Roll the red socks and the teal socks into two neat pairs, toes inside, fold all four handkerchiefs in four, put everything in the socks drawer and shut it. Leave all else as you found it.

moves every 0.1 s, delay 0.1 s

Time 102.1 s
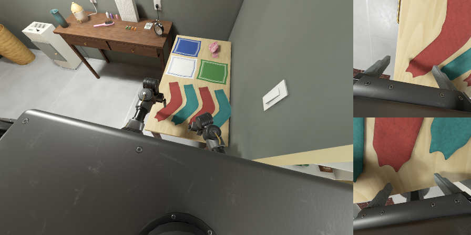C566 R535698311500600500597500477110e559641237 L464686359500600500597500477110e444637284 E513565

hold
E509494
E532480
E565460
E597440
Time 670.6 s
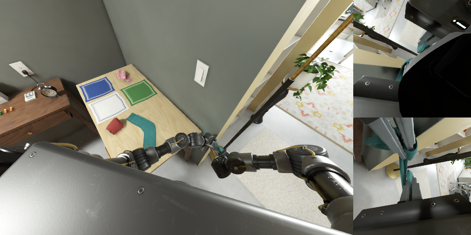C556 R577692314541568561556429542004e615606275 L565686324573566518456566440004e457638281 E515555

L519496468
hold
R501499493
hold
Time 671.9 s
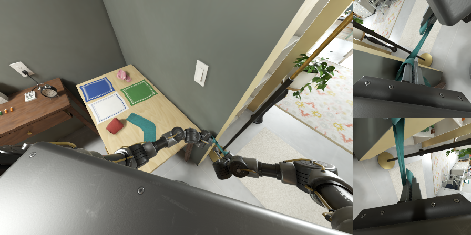C556 R586690307556566551551425542004e619613263 L560686329576564511452566442004e453637288 E515555

R515503476 L499498501
R513504477
hold
hold
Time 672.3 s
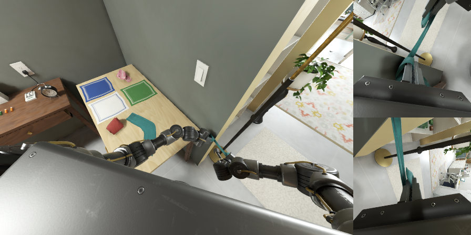C556 R588690305558564550549424542004e620614261 L559686331576564511452566442004e452636289 E515555

hold
hold
R505505484498497501500 L511498485
R498506491500495504500 L519498475
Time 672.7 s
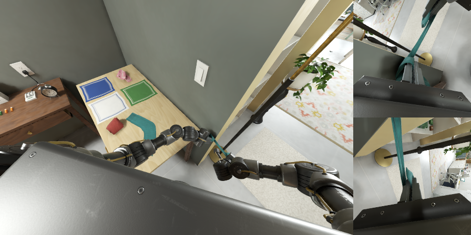C556 R587690305558565550549424542004e620613263 L559686331576564511452566442004e453636288 E515555

R493506496501494506500 L522498470
R490505498501494507500 L523497469
R489504500501495507500 L523498466
R490502501502495507500 L524497463
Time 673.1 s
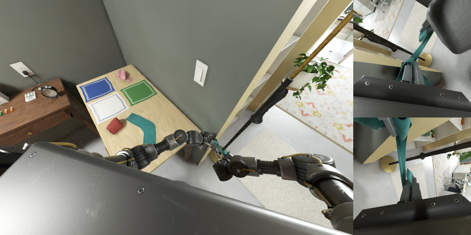C556 R583692309549566556553426541004e618609269 L564686325575565515454566441004e455638285 E515555

R493501499502496506500 L524496461
R495500497501497505500 L523496462
L521497465
L519496468
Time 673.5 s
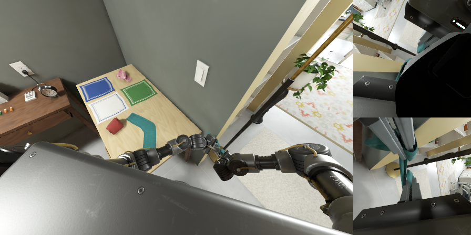C556 R579692311541568560557429542004e616604275 L567686321573566518456566439004e458638280 E515555

hold
hold
hold
hold
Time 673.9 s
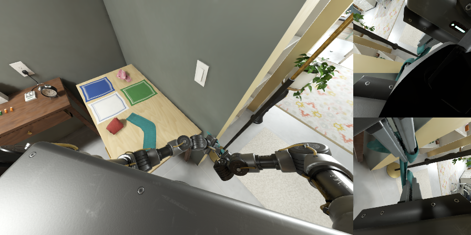C556 R579692311541569560557429542004e616604275 L567687321573566518456566439004e458638280 E515555

R509499485498502497500 L511496478
R517498478496504493500 L504496487
R521498473495504491500 L499496494
R522499472494503491500 L495497500
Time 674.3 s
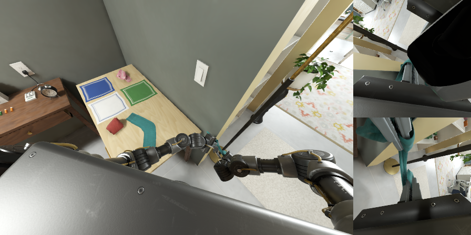C556 R583692309547568557555427541004e618607271 L565686323574565515454566441004e456638282 E515555

R521500472493503491500 L493498504
R521501471493503491500 L492498507e496497508
R519502472494502492500e506512475 L493498506e497498506
R517502473494500493500 L496498503
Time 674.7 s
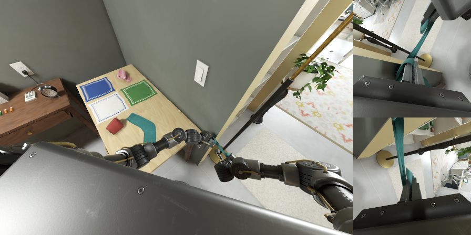C556 R588690304557565550550424541004e621613261 L561686328576564511452566442004e454637287 E515555

R515503476
hold
hold
hold
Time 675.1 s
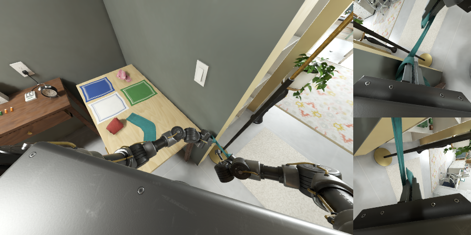C556 R589690303558564550549423542004e621613260 L560686329576564511452566442004e453637288 E515555

hold
hold
hold
R504505485498498501500 L510498486
R497505492500496505500 L518498476
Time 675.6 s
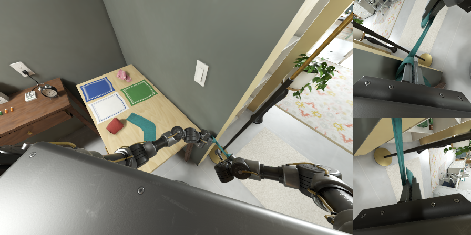C556 R589690303558564550549423542004e620613261 L560686329576564511452566442004e454637287 E515555

R492505496501494507500 L523498470
R489505499502493507500 L523499468
R488504501502494507500 L523498467
R489503502502495507500 L523498464
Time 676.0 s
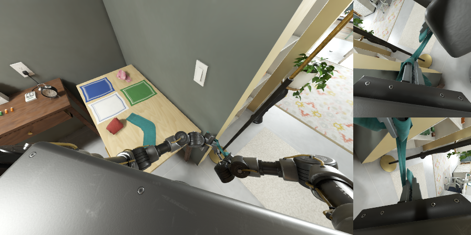C556 R583692308548567558554426541004e618607271 L566686323574565515454566441004e457638282 E515555

R492501499501497506500 L523497462
R496500496501498504500 L524496461
hold
R500500494500499502500 L519496468
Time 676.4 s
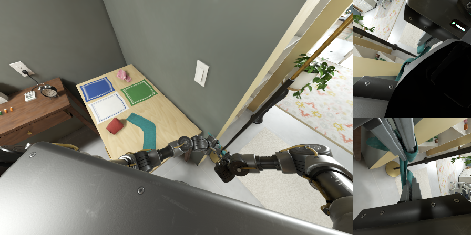C556 R581692309542568560557429541004e616604275 L569687319573566518456566440004e459639279 E515555

hold
hold
L518496468
hold
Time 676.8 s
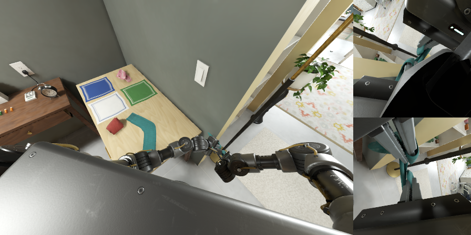C556 R581692309541568560557429541004e617604275 L569687319573566518456566439004e459639279 E515555

R504499490499500499500 L515496472
R511499483497502496500 L509496480
R518498476496503493500 L503496488
R521498473495504491500 L498496495
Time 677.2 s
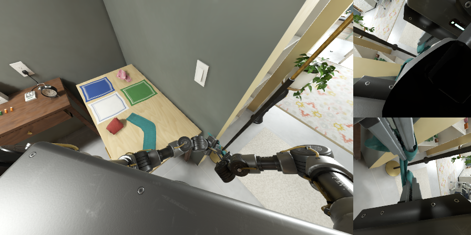C556 R582692308544568558556428542004e618606272 L568686320574565517455566440004e459638280 E515555

R522499473494504490500 L494497501
R521500472493503491500 L492498506
R520501472493502492500 L492499507
R519502472493501493500 L494499505
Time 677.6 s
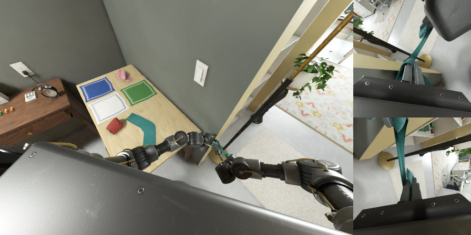C556 R588691304554566552551425541004e621611263 L564686324576564512453566442004e455637285 E515555

R517503474494500494500 L497499502
R513503477 L500498499
R512504478
hold
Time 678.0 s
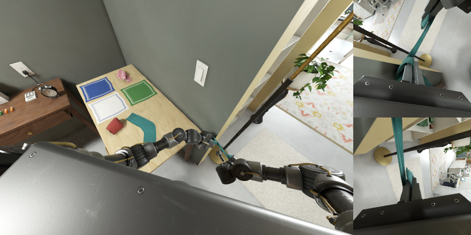C556 R590690301558565550549424542004e622613260 L562686326576564511452566442004e454637287 E515555

hold
hold
hold
R504505485498498501500 L510498486
R496506492500495504500 L518498476
